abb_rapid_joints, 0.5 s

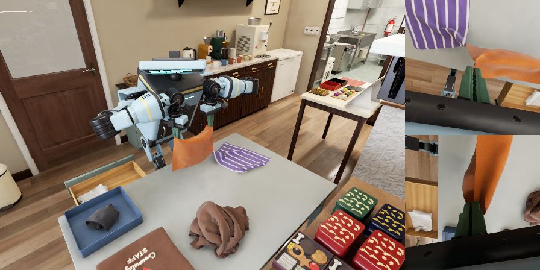R joints 125 50 -77 127 109 -102 -32, 366 -196 1076, -1 1 -100, 92 38 -1, 2. L joints 124 19 -78 114 105 -100 99, 366 30 1070, 0 0 -100, 3 -100 0, 2. Torso joints 425. Base. Camera 1153 -716 1649, -65 56 -51, 66 75 0
T_ROB_R: MoveAbsJ [125.5,49.8,-77.2,127.2,109.4,-101.8,-31.9], vmax, fine, tool0;
T_ROB_R: g_MoveTo 1.7;
T_ROB_L: MoveAbsJ [124.1,18.9,-78.0,114.2,104.8,-99.9,99.2], vmax, fine, tool0;
T_ROB_L: g_MoveTo 1.8;
Set_torso [425.2];
Set_base [0.0,0.0,0.0];

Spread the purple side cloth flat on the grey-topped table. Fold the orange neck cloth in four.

T_ROB_R: MoveAbsJ [120.7,51.0,-80.3,127.1,102.6,-98.7,-28.2], vmax, fine, tool0;
T_ROB_R: g_MoveTo 3.2;
T_ROB_L: MoveAbsJ [119.6,19.1,-81.5,113.7,98.6,-97.4,95.1], vmax, fine, tool0;
T_ROB_L: g_MoveTo 5.4;
Set_base [0.0,-0.1,0.0];
